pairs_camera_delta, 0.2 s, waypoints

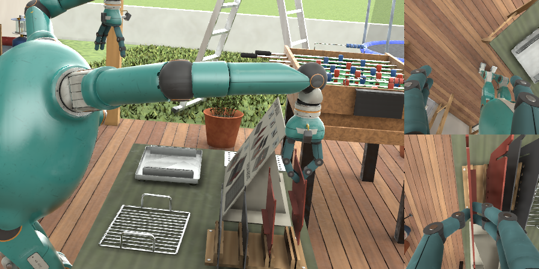R 231 96 1467, -7 96 28, -100 -8 1, 0, tips 0 -8 145, 12 6 147, -12 6 146. L -330 -308 2235, -7 95 29, 67 26 -69, 126, tips 0 75 145, 12 -74 147, -12 -74 147. Base. Camera 708, 7 -96 -29

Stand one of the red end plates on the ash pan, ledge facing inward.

R: position x=+0 y=-5 z=-1 rotation rx=-0.1 ry=+0.0 rz=+0.0 thumb thumb_x=+0 thumb_y=+24 thumb_z=-14 index index_x=+0 index_y=-21 index_z=-11 middle middle_x=+0 middle_y=-20 middle_z=-11 | L: position x=-1 y=+0 z=+0 | base forward=+0 left=+0 turn_left=+0.0
